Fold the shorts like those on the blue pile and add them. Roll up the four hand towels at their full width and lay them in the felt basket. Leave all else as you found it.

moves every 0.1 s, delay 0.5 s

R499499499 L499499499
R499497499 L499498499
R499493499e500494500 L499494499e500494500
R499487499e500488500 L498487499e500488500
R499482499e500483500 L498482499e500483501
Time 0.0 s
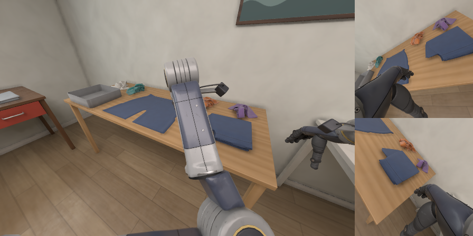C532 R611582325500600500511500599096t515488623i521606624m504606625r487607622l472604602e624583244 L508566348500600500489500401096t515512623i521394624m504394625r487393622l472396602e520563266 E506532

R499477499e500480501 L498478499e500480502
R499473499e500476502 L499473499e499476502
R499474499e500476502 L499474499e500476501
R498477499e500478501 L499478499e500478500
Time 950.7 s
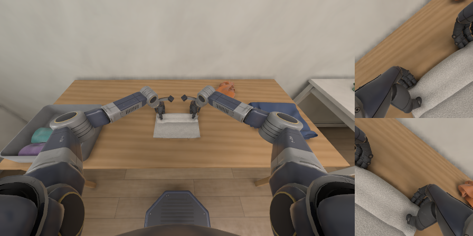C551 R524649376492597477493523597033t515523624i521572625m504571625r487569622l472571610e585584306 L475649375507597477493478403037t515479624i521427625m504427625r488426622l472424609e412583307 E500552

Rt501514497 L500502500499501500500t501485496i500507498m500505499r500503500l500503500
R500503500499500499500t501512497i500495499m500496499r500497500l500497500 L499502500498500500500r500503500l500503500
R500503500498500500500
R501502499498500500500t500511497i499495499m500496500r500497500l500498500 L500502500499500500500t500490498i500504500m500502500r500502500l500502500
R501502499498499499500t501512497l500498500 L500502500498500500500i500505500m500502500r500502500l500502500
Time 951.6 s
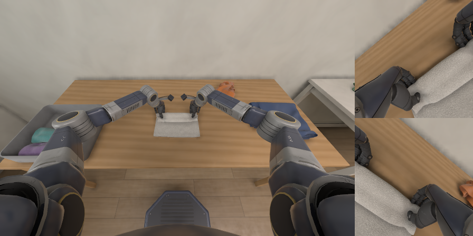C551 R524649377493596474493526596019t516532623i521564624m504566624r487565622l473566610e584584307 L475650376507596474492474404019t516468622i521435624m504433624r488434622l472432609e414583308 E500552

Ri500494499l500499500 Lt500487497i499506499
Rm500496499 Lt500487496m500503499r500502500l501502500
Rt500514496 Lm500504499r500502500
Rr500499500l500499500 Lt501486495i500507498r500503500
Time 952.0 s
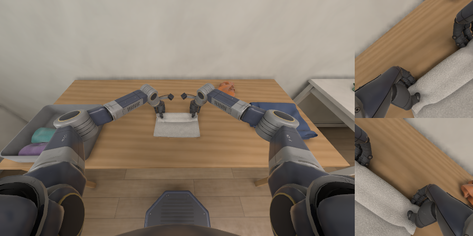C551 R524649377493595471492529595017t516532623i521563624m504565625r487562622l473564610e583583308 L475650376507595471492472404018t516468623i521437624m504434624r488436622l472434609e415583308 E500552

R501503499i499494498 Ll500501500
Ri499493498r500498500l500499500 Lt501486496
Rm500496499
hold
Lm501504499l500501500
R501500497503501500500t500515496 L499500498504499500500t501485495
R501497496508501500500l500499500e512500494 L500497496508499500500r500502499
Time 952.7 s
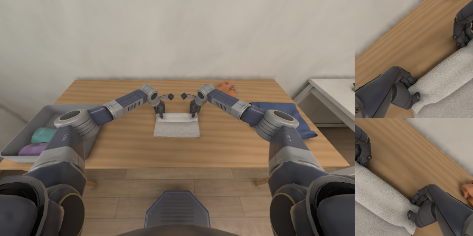C551 R524649377493595471492529596015t516532623i521562624m504563625r487560622l472562609e583583308 L475649376507595470492471405015t516467623i521438625m504437624r488440622l473438609e415582309 E500552

R501495495510501500500e515499492 L500494495511499500500i500507498m500504499
R500493495511501500500t501515495i500492498m501496499r500499500 L500493495511499499500
R500493495511501501500l500499500 L500493495511499499500
R500493495511501501500m500496499r500498500 L500493495511499500500
R500491493512501501500i500492498l500499500 L500491494512499499500i499508498
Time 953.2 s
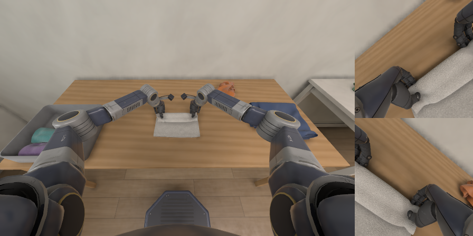C551 R524649376493596474493525596014t516533624i520562625m504563625r487559622l472561609e584583307 L475649375507596474493475404015t516467624i521438625m504437625r488440622l472439609e414582308 E500552

R500490491513501501500 L500490491513499499500e487504489
R500489489513501501500t500512496i500492498 L500489489513499499500
R500490489513501500500m500496499l500499500e510508487 L500489490514499499500i500509497m500505498l500501500
R500492489514502500500e509511486 L500492489514499499500r500502500
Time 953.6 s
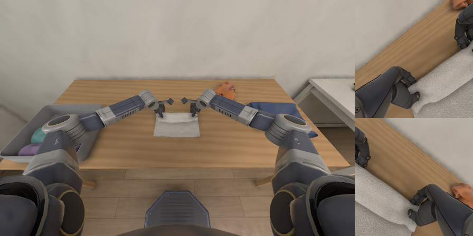C551 R524647375492599488494511599011t516536623i520562625m504562625r487559622l472560609e590584303 L475647374508599488494489401014t516466623i521437625m504437625r488441622l472440609e408584304 E500552

R500494488514502501500t500513496r500499499 L500494489514498500500
R500495488514501501500i500491497m501495498l500499500 L500495488514498500500
R500495488515501501500r500498500 L500495488515499499500
R500497488514501501500 L500497489514499499500e497520479
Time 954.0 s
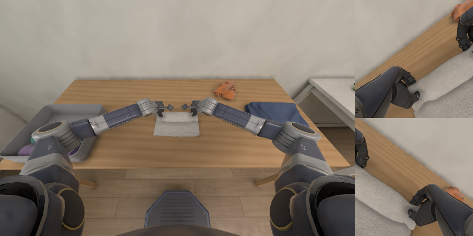C551 R524642372491599510496490599009t517537623i521561625m504561625r487557622l472559609e596587297 L475642371509599510495510401013t516464623i521437625m504436625r488441622l472440609e402586299 E500552

R500499489513501500500 L500499489513499499500e500518481
R500501490513501500500 L500500490513499500500
R500501489513501501500 L500501490513499500500
R501502487510501501500e499515480 L500502487510499500500
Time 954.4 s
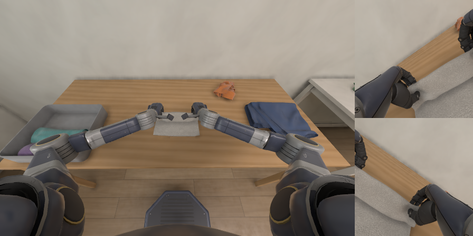C551 R524639368490595531498469595008t517538623i521561625m504561625r487557621l472558609e599594290 L475639367510595531498531405013t516464623i521437625m504436625r488442622l472441609e399593291 E500552

R500503484507501500500e501509484 L500503484507499500500
R500505483 L500505483
R500507482501500500500 L500506483501500499500
R500508483499500500500 L500508484499500500500
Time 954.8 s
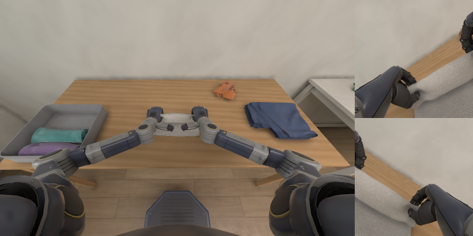C551 R524638364490586550500450587008t517538623i521561625m504561625r487556622l472558609e599604280 L475638364510586550499550413012t517464623i521437625m504437625r488442622l472441609e398602282 E500552

R500509484497500500500 L500509485497500500500
R500507487496499499500 L500507487496501500500
R500505489497499499500m500495498l500499500 L500505490
R500503493498500500500 L500503493498500501500
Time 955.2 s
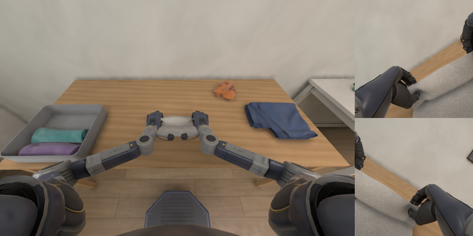C551 R524640358490582557501443582008t517538623i521561625m504561625r487556622l472558609e599609272 L475640358510582557501557418012t517464622i521437625m504437625r488442622l472441609e398608274 E500552

hold
Rt500513495 L500500499500500500500
hold
hold
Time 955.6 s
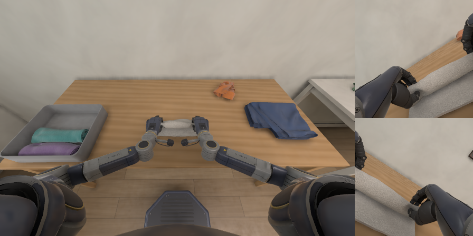C551 R524644352490584554500446584008t517538623i521561625m505561625r487556622l472558609e600610268 L475644352511584554500554416012t517464623i521437625m504437625r488442622l472441609e397609270 E500552

R501499499505500500500 L499499499505499500500e500501498
R502499499509501500500 L498499499509499499500
R502500498511501500500 L498500498511499499500
R501499498510501501500 L499499498509499500500
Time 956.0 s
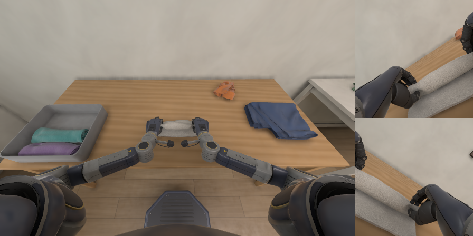C551 R524644351490584553501447585008t517538623i521561625m504560625r487556622l472557609e601610267 L475644351510584553500553415012t517464623i521437625m504437625r488442622l472441609e397609270 E500552

R501499499501500500500 L499499499501500500500
R501499500491499499500 L499499500492501500500
R500498501487499499500 L499498501488501501500
R500498500487499500500t500511496 L500498500487501501500
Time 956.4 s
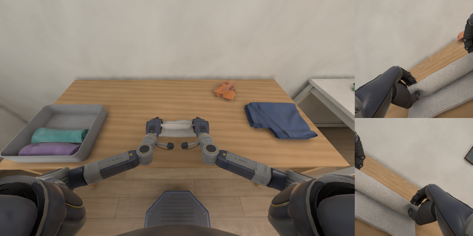C551 R524644351490580560501440580008t517538623i521561625m504561625r487556622l472557609e600611265 L474644351510579560501560420012t517464623i521437625m504437625r488442622l472441609e397610268 E500552

R501499499489499500500t499508497i499493498 L500499499488501501500
R501499499490499499500t499507498i499494499m500497499e504489516 L500499498489501500500
R500499499490499499500t499506498 L499499499490501500500
R500499499490499499500t499506498i500495499 L499499500490501501500t500488496
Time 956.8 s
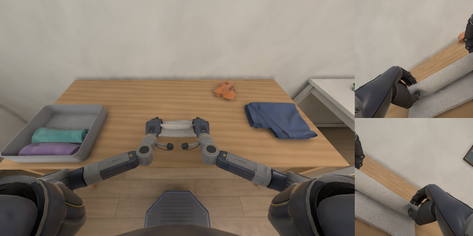C551 R525644351490581557501443582008t517538623i521561625m504561625r487556622l472557609e600611264 L474644351511581558501558418012t517464623i521437625m504437625r488442622l472441609e397610267 E500552

R501499499491500499500t499504499i500497499m500499500r500501499l500502500 L500499499491501501500t500490497i499507498m500504499
R501499499492500500500t499500500i500500499m500501500r500504499l500505500 L500499499492500500500i499506498
R500499499492499500500t498497500i500502500m500502500r500506500l500507500 L499499499492500500500t500491497m500503499
R500499499492499499500t498495500i500504500m500504500r500507500l500507500 L499499499492501501500i500505499
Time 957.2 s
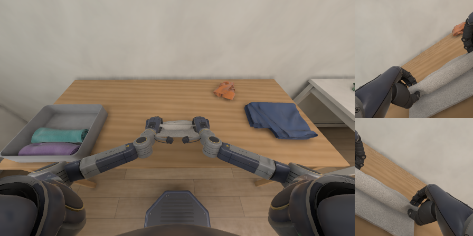C551 R525644351490589544499456590008t517537623i521560625m504560625r487556622l472557609e602607270 L474644350511589544499544410012t517464623i521438625m504437625r488442622l472441609e396607272 E500552

R500499499491499499500t498495500i500504500l500505500 L500500499490501501500t499494498i500504499m500502499r500499500l500498500e499487515
R500499499489499499500t499495500i500504500m500505500r500505500l500505500 L500500499489501501500t499502500i500499500m500498500r500494500l500494500
R500499499489499500500t500495500i500504500m500503500 L500499498490501500500t499506501i500496500m500497501r500491500l500493500
R499499498491499500500t500498500 L500499498491501500500t499506501m500497501l500493500
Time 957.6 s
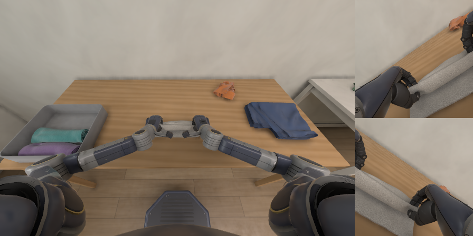C551 R525644350490595530498470595011t516534624i521560625m504561625r487558621l472560609e602604275 L474644350510595530498530405013t516465623i521438625m504438625r488442622l472441609e396603277 E500552

R500498498494500500500i500501500e500491509 L500498498494501500500t499505501i500497501m500497501
R500497499497500500500r500501500l501501500 L500497499497500500500t499503500i500498500l500497500
R500496500498500500500i500499500 L500496499498500500500t500501500i500499500m500498500
R500496499 L500496499498500500500
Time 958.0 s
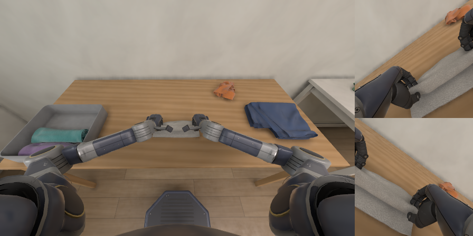C551 R525644349491598517496483598021t515529624i521565625m504565625r487564622l472566609e603599281 L474644349509598517496517402015t516467624i521438625m504437625r488441622l472439609e395598283 E500552

R500495499 L500496499i500501500m501499500
R500494500501500500500 L500495500501500500500
R500494500502500500500 L500494500502500500500
R500494500i500501500m500501500r500501500l500501500 L500494501i500499500r500499500l500499500
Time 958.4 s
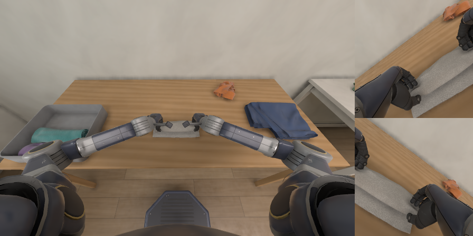C551 R525643349491599507496493600026t515526624i521567625m504567625r487567622l472569609e603595284 L474643349509599507495508400026t515474625i521433625m504433625r488433622l472431609e396595286 E500552

R500494504500500500500 L500493504500500500500i500499500m499500500e500493506
R500493508498500499500t500499500r500501500l500502500 L500492508498500500500t500501500i500498500m499499500r500498500
R500492509497500499500 L500492509497500500500i500499500l500499500
R500492508497500500500 L500492508497500501500
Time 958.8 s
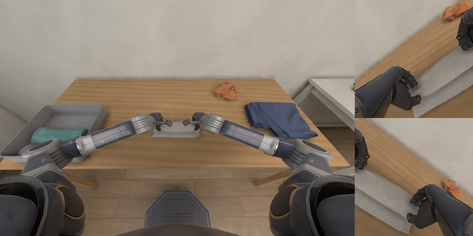C551 R525641349491599507496493600025t515526624i521567625m504567625r487567622l473569609e603594285 L474641349509599507495507400026t515473625i521434625m505432625r488433622l472431609e396594287 E500552

R500494505498499500500 L500495504498500500500
hold
L500499499
hold
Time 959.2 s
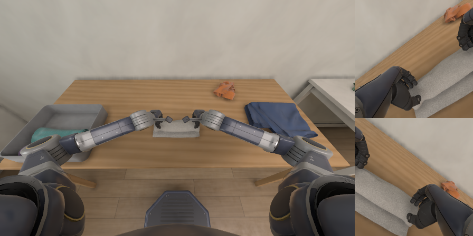C551 R525639352491599505496494600026t515526624i521568625m504568625r487568622l473570609e602593287 L474639351509599505495506400027t515474625i521432625m504432625r488432622l472430609e396592289 E500552

R500501500499500500500t500496500i500504500m500504500r500504500l500504500 L500501501499500500500t500504500i500496500m500497500r500497500l500496500
R500506508494500500500t500490500i500510500m500510500r500510500l500509500 L500507507494501501500t500510500i500490500m500491500r500490500l500490500
R500512516489499500500e488490518 L500512514489501501500r500491500
R499515520486499499500 L500514518487501501500
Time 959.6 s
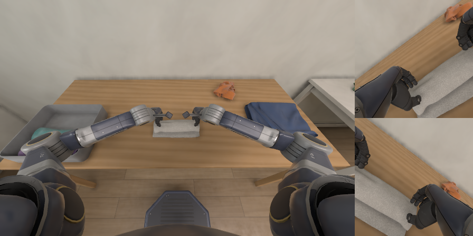C551 R525637353491600502495497600027t515526624i521568625m504568625r487568622l473571609e601591289 L474637353509600502495503400028t515474625i521432625m504432625r488431622l472430609e396590291 E500552

R499514519487499499500t501499500i500501500m500501500r500501500l500501500 L501514517487501501500t500501500i500499500m500499500r500499500l500500499
R499512510491499500500 L501512510491501500500i500501500r500501500l500501500e511496512
R500511503495500500500t500502500i500501500r500498500l500498500 L500511502495501500500t500498500i500502500m500501500r500502500l500502500e506499505
R500512499496500500500i500499500m500499500l500499500 L500511498496500500500m500501500e505502503
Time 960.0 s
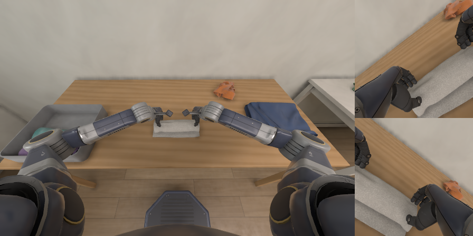C551 R525638355491600499495501600034t514522624i521571625m504571625r487572622l473575610e600590291 L474638355509600499495499400035t515478625i521428625m504428625r488428622l472426610e398589293 E500552

R500512498496500500500t500501500 L500512498496500500500
R500509499 L500510499
Ri500499500 L500506500499500500500
Lm500497501
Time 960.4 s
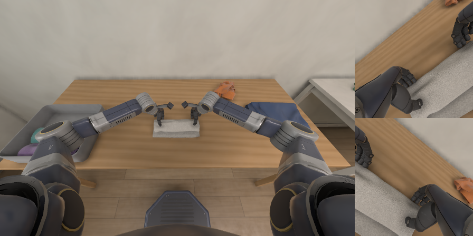C551 R525645361492597479493521598045t515517624i521577625m504577625r487577622l473579610e594587298 L474645360507598479493480402045t515483625i521423625m504423625r488423622l472421609e403586299 E500552

L500503498
Rt500503500i500498500m500498500r500498500l500498500 Lm500498501r500503500l500503500
Rt501506500i500497500r500495500l500494500 L500503499499500500500t501494499i500503500m500500501r500507500l500507500
R500502499499500499500t501513498i500494499m500497499 Lt501488498i500506499m500502500
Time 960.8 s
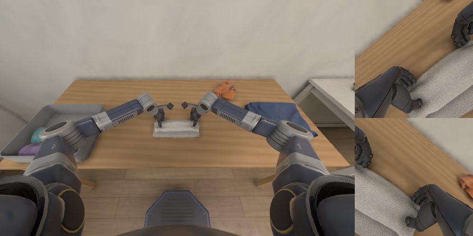C551 R524649362492596475493525597044t515517624i521576625m504576625r487576622l473578609e592588300 L475648361507597475493476403042t515482625i521425625m504427625r488424622l472422609e405587300 E500552

Rt502519497i500491499m500495499r500496500 L500503498499500500500t502482497i500509499m500503500
R500502499499500500500t502518496m500495499r500497500l500497500 L500503498498500500500t501482497i499508499m500504500r500503500l500502500
R501502500t501515497i499493499m500495499r500497500l500497500 L500503499t501485497i499507499m500504500r500503500l500503500
R501502500499500500500t501513497i499494499m500495499r500496500l500496500 L499503500499500501500t501488497i499507499m500504500r500504500l500504500
R501502500499500500500t501512497m500495499r500496500l500496500 L499503500498500501500t501489497m500504500r500504500l501504500
